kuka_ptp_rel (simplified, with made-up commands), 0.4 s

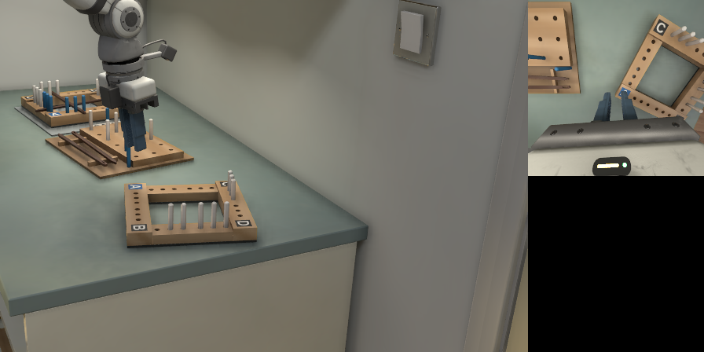R joints -15 22 105 -2 44 5, 577 132 905, 14 2 -99, 18 -98 1, 18. Torso joints 396. Base. Camera 107 -962 1303, 53 77 -36, 83 -55 5

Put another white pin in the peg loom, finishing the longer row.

PTP_REL {A1 -8.90, A2 6.25, A3 -10.33, A4 -1.18, A5 5.36, A6 9.49}
